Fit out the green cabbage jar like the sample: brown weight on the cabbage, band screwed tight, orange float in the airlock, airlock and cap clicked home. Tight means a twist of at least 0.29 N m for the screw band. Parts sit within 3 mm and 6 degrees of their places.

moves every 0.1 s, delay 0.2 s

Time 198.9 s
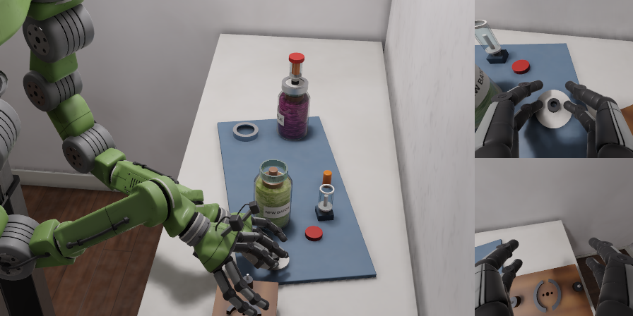C537 R512727456579557477472500404111t518437647i518563647m482563647r482437647e392722472 L522774521582557502502500400034t518525647i518475646m482474646r482525646e408733565

Lt500495500i500508500m500507500r500493500
Lt500495500i500509500m500510500r500491500
Lt500495500i500504500m500506500r500496500
Lt500495500i500504500m500504500r500496500
Lt500497499i500504499m500503499r500497499
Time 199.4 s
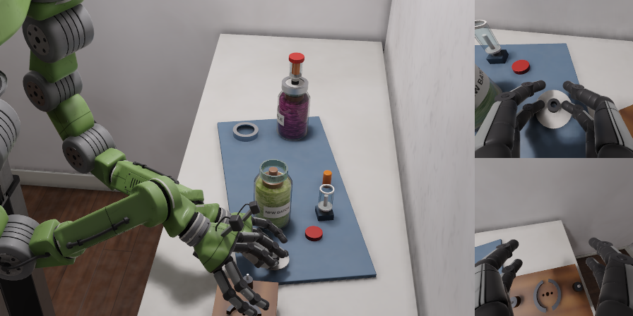C537 R512727456579557477472500404111t518437647i518563647m482563647r482437647e392722472 L522774521582557502502500400024t518521647i518481646m482479646r482520646e408733565

Lt500489496i500517494m500517494r500483494
Lt500481491i500528486m500529486r500471486
Lt500481490i500527484m500531484r500468483
Lt500507503i500488505m500500501r500500501
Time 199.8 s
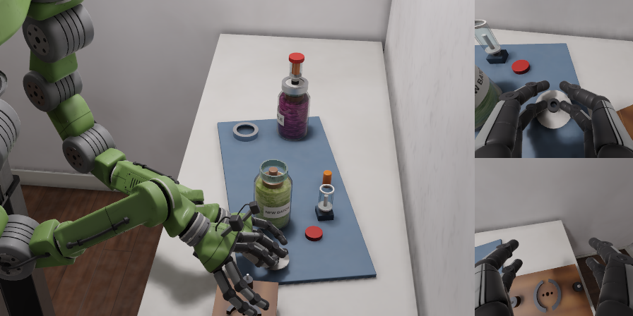C537 R512727456579557477472500404111t518437647i518563647m482563647r482437647e392722471 L522774521582557502502500400010t518514645i518488645m482484646r482516646e408733565

Lt500509504m500500502
L499496501r500500501
L499492501500499500500
L499481501500497500500t500501500r500498500
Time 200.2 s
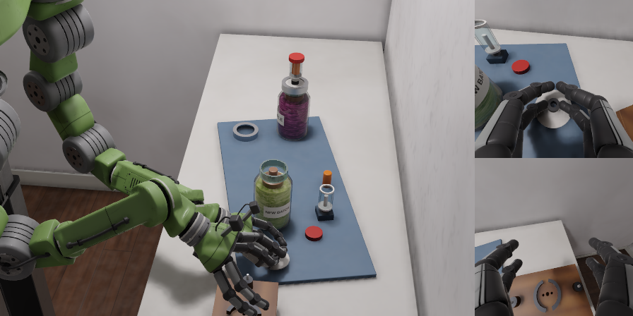C537 R512727456579557477472500404111t518437647i518563647m482563647r482437647e392722472 L522773521582557502502500400007t518512645i518490645m482483647r482517647e408733565

L498472501500495500500t500499500m500503499
L497461502500491499500r500497499
L497454503500487500500m500503499
L496448504500484500500m500504499r500496499
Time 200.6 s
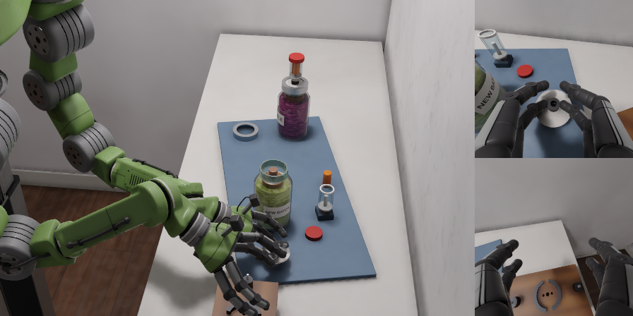C537 R512727456579557477472500404111t518437647i518563647m482563647r482437647e392722471 L522767521582557505506500400016t518516646i518485646m482483648r482517647e409731565

L496447505500482500500
L493450510501481500500m500504498r500496499
L489455516501480500500
L483463524500480500500m500504498r500495498
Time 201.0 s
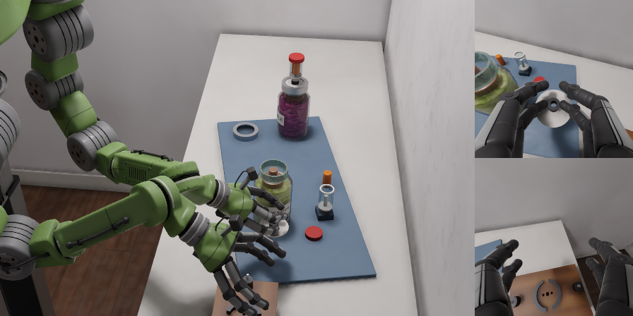C537 R512727456579557477472500404111t518437647i518563647m482563647r482437647e392722472 L520746523579557522527500404015t518515646i518484646m482483647r482517647e414727559

L479471531500481500500
L478480534500483500500m500505499
L480487532501485500500
L485493524501489500500r500495498
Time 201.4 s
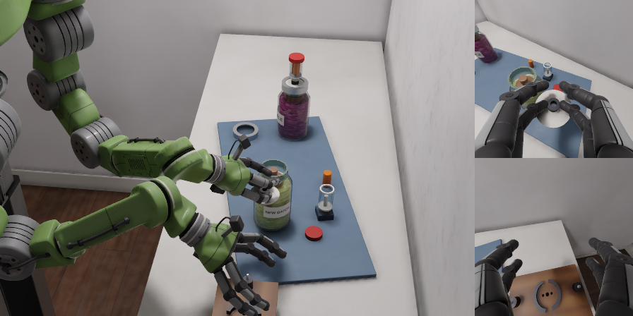C537 R512727456579557477472500404111t518437647i518563647m482563647r482437647e392722472 L513730533570557542552499414015t518515646i518484646m482483647r482516647e416721556

L491497515501492500500m500506498
L495499508
Lr500494498
Lm500506498
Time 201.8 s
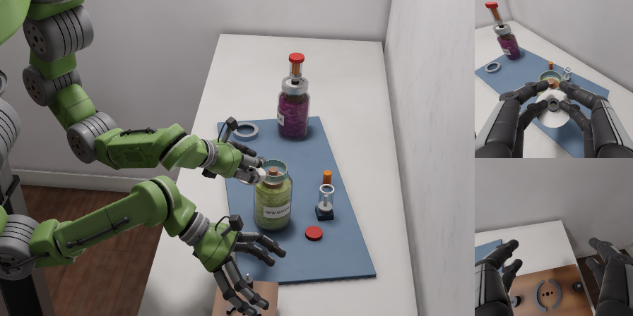C537 R512727456579557477472500404111t518437647i518563647m482563647r482437647e392722471 L507727543563557553565499424015t518515646i518484646m482483647r482516647e414720558

L499499501
Lm500507498
hold
Lr500493498
Lm500507497
L500500502
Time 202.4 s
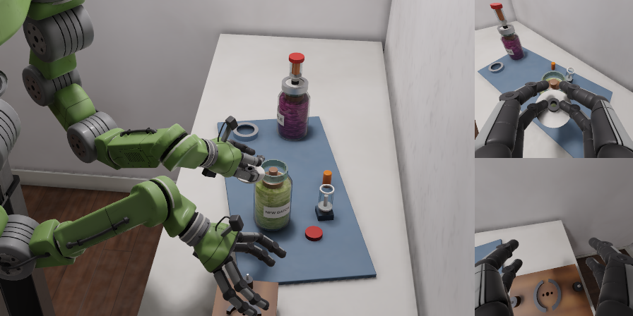C537 R512727456579557477472500404111t518437647i518563647m482563647r482437647e392722472 L506727544562557554566500425015t518515646i518484646m482484647r482516647e414720558

L507500508498500502500
L515501515497500504500
L521502520496500505500m500507498r500492498
L524502522495500506500
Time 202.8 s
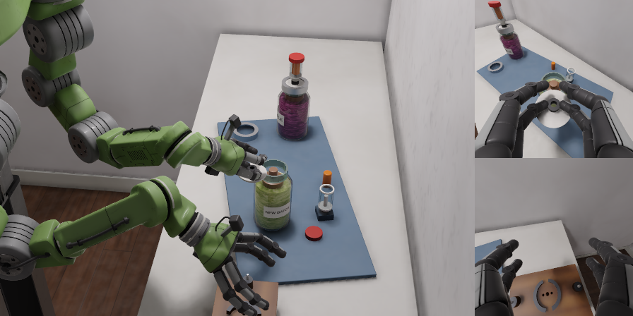C537 R512727456579557477472500404111t518437647i518563647m482563647r482437647e392722472 L509727546561559553566500425015t518515646i518484646m482484646r482517647e415720558

L522501521495500505500r500492497
L518501518496500504500m500508498r500492497
L511504512
L506506506r500492497
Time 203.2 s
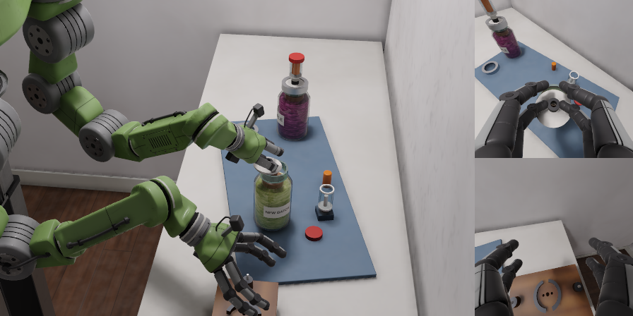C537 R512727456579557477472500404111t518437647i518563647m482563647r482437647e392722471 L518729555555567549566501425015t518515646i518484646m482484647r482516647e421718558

L502506503m500509497
L502503503
L501501503
L500501502501500499500
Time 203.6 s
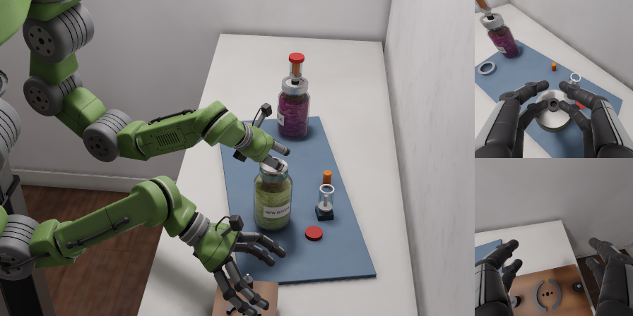C537 R512727456579557477472500404111t518437647i518563647m482563647r482437647e392722472 L521731558555568549566501425015t518515646i518484646m482484647r482516647e424719559

L498502500504500496500r500491497
L497503498506500494500m500509497
L496503498505500494500
L496502498504501494500
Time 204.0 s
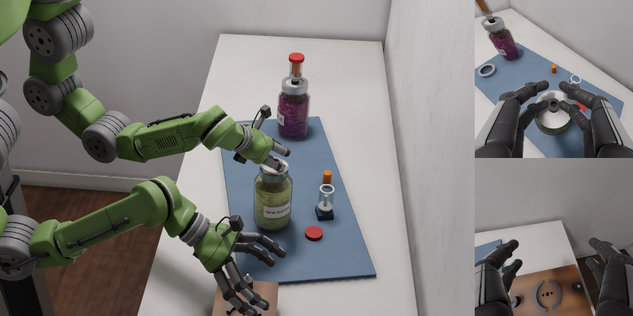C537 R512727456579557477472500404111t518437647i518563647m482563647r482437647e392722472 L521732558557564551566501425015t518515646i518484646m482484647r482516647e423720559

L497501499503501496500
hold
Lr500490496
hold
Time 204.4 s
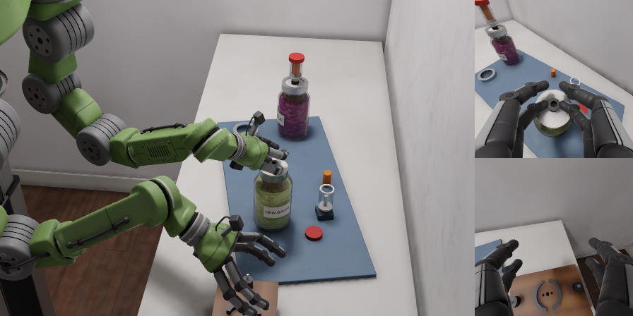C537 R512727456579557477472500404111t518437647i518563647m482563647r482437647e392722472 L521732557561558554566501425015t518515646i518484646m482484647r482516647e419722560

Lm500510496
hold
hold
L499501501
hold
Lr500489497
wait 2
R499500506500499499500 L499500501t500506500i500494500m500504497r500495497
R498500514500497498500 Lt500512500i500489500m500497498r500503498
R496501524500495497500 L499499501t500516500i500484500m500489498r500511498
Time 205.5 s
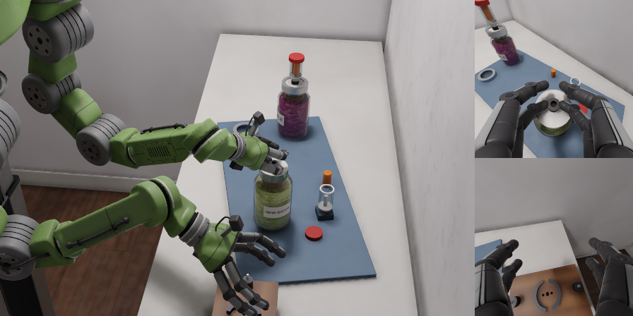C537 R512727456579557477472500404111t518437647i518563647m482563647r482437647e392722472 L521732557561558554566501425015t518515647i518484647m482484646r482516647e419722560

R494502533501494495500 L498497500t500517500i500482500m500480499r500519499
R493504541501492493500 L498493500t500517500i500482500m500476501r500525501
R493508546501490493500 L499489502499499500500t500516500i500483500m500478502r500523502
R493511549500489492500 L498485508495496498500
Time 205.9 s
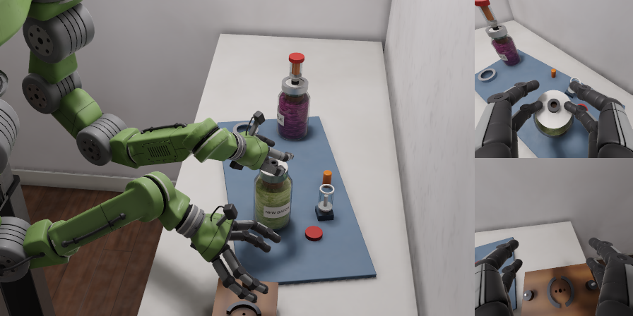C537 R511728468583553484479502402111t518437647i518563647m482563647r482437647e388723471 L520732557561558554566501425053t518535647i518466647m482470645r482529645e419722560

R494514549500490492500 L497484516489491496500
R494515549501490492500 L495489529481485494500r500502500
R493514549501489492500 L493495541474479492500
R493515549501489492500 L491502548471474491500
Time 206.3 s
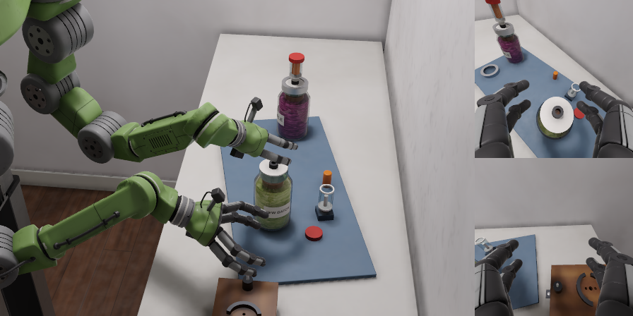C537 R508732489590543496494504400111t518437647i518563647m482563647r482437647e382726469 L520726562559561553572490432079t518548647i518453647m482453647r482548647e420721560

R493515549501490491500 L490508550470470491500
R494516549501490491500 L491511550471468491500
R494518547500490491500 L491512549472468492500
R494519546500490491500 L491512549473467494500
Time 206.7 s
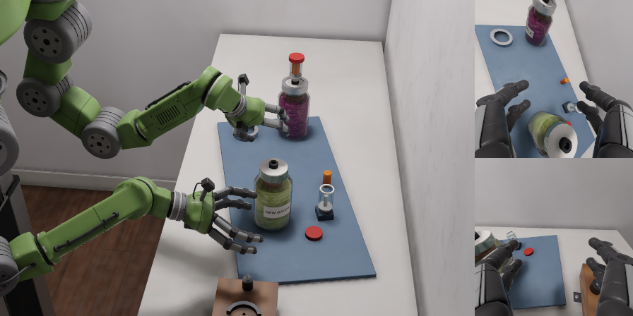C537 R506739510594532510509505401111t518437647i518563647m482563647r482437647e380729466 L516729582549575544587457477080t518548647i518452647m482452647r482548647e420722565

R494521546500490491500 L491512549474465495500
R494524545501490491500 L491513549476464496500
R494525543501490492500 L491513549477463497500
R494522538500492493500 L491515548479462499500
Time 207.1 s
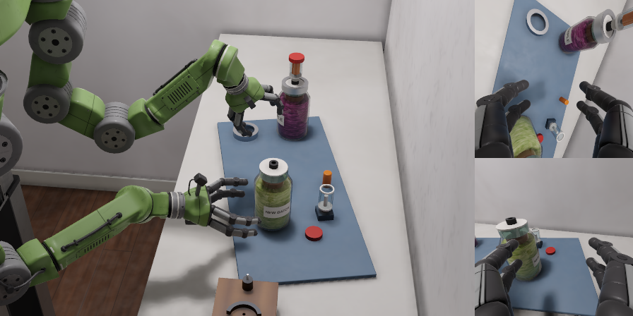C537 R503747530595519523523503403111t518437647i518563647m482563647r482437647e384734466 L512735603537587533578452539080t518548647i518452647m482452647r482548647e424722572

R495518533500493493500 L491518546480462500500
R497513523500494495500 L492523543482461501500
R497509514500496497500 L492527540484460502500
R498504506 L492530538485460504500
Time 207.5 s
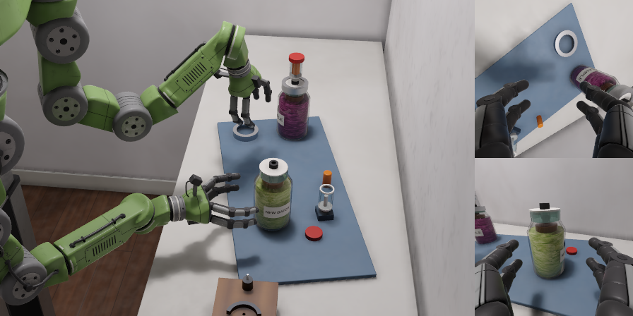C537 R501756547594509534534500406111t518437647i518563647m482563647r482437647e389738470 L508743623523595521540471587080t518548647i518452647m482452647r482548647e431721582

L492531537486460505500
L493531536489460505500
L494528533491463506500
L495520525494473505500
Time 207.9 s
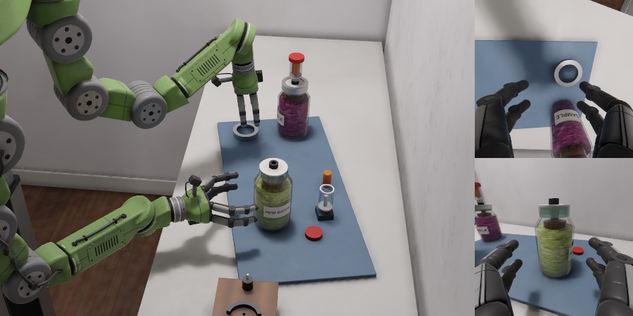C537 R501757549593508536536499407111t518437647i518563647m482563647r482437647e391739471 L504757640508599507483494598080t518548647i518452647m482452647r482548647e438720593

L496512515497483503500
L497506506499491501500
L498501501
hold
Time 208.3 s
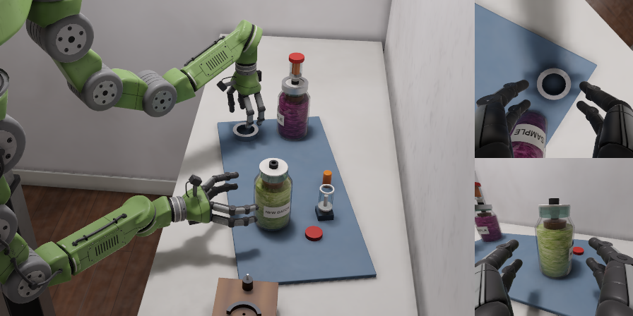C537 R501757549593508536536499407111t518437647i518563647m482563647r482437647e390739471 L502765649499600499449500586080t518548647i518452647m482452647r482548647e443717602

L499499499
hold
hold
hold
hold
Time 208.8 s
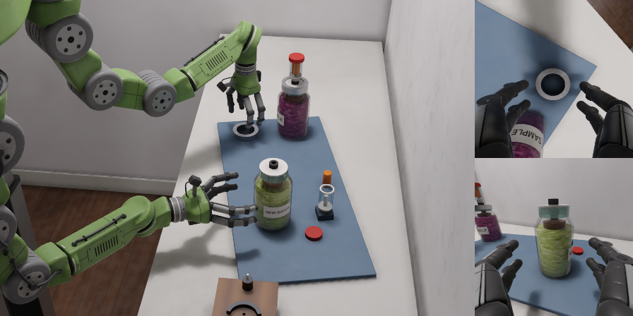C537 R501757549593507536536499407111t518437647i518563647m482563647r482437647e390739471 L502765649500600500448500585080t518548647i518452647m482452647r482548647e443717603

hold
hold
L499498498
R499499498 L499498498
L499498498
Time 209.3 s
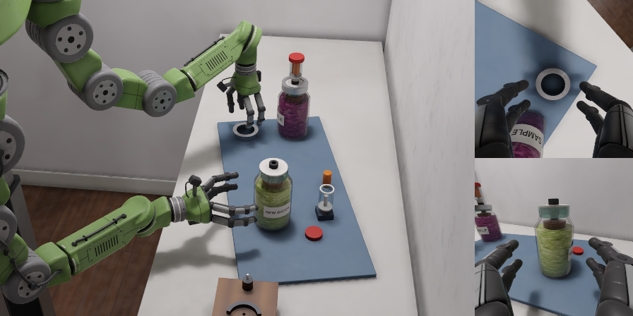C537 R501757549593507536536499407111t518437647i518563647m482563647r482437647e390739471 L502765649500600500448500585080t518548647i518452647m482452647r482548647e443717602

hold
hold
R506502501501500499500 L499509499
R515504504 L500519499
R524506508 L500525500
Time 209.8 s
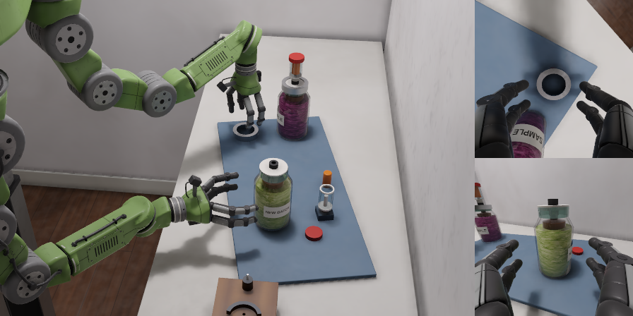C537 R501757549593507536536499407111t518437647i518563647m482563647r482437647e390739471 L502765649500600500448500585080t518548647i518452647m482452647r482548647e443717602

R529507510 L500524500
R528506509 L500519500
R522504507 L499513499
R514502504 L498506498
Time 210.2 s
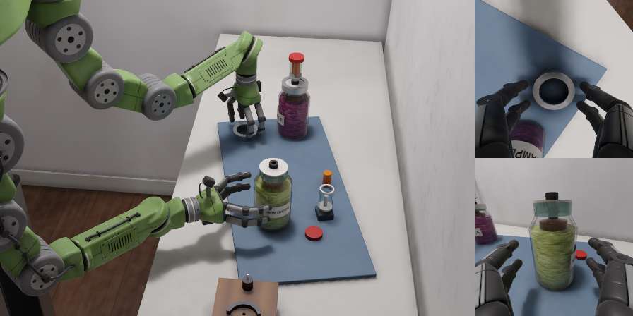C537 R511760552593506536536500407111t518437647i518563647m482563647r482437647e397740478 L503775649499600500448500585080t518548647i518452647m482452647r482548647e443720602

R508500503
R504499501
hold
hold
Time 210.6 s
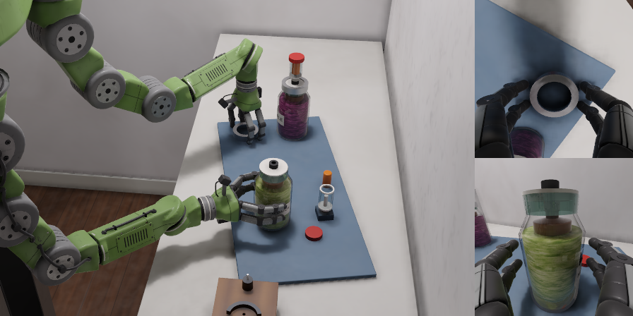C537 R518761555593506536536500407111t518437647i518563647m482563647r482437647e403739483 L503779649500600500448500585080t518548647i518452647m482452647r482548647e442721601

hold
Rt500504500i500498500m500498500r500502500 Lt500497500i500503500m500503500r500498500
Rt500506500i500496500m500496500r500504500 Lt500495500i500505500m500505500r500496500
Ri500496500m500496500r500504500 Lt500495500r500496500
Ri500496500m500496500r500504500 Lt500496500i500505500m500505500r500495500
